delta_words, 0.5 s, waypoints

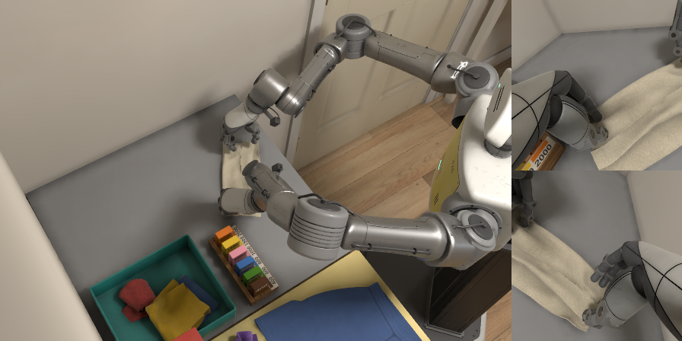R 48 1453 986, 21 98 0, -97 20 -14, 45, tips 14 20 134, 25 81 136, 6 82 135, -11 81 132. L 29 1488 800, 4 97 24, 100 -2 -10, 4, tips 16 -36 134, 17 -66 135, 7 -47 78, -11 -44 69. Base. Camera 1504, 5 85 52, 100 -6 0

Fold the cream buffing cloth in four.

R left 16 down 4 away 2 tipnear 1 tipleft 5 close 18t502509500i500491500m500490500r500491500 L left 1 down 1 tipright 2 open 2t500502500i500499500m500500500r500500500 B500500500
